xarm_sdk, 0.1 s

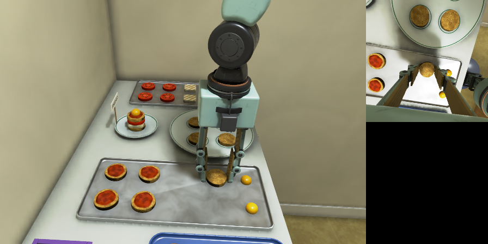R 539 -179 30, 0 0 -100, -100 -3 0, 55. Camera 621 340 521, 2 -83 -55, -100 -4 3
arm.set_servo_cartesian([539.1, -178.8, 30.2, 180.0, -0.1, -88.5])
arm.set_gripper_position(264)

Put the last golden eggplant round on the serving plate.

arm.set_servo_cartesian([539.1, -178.8, 33.2, 180.0, -0.2, -88.4])
arm.set_gripper_position(253)
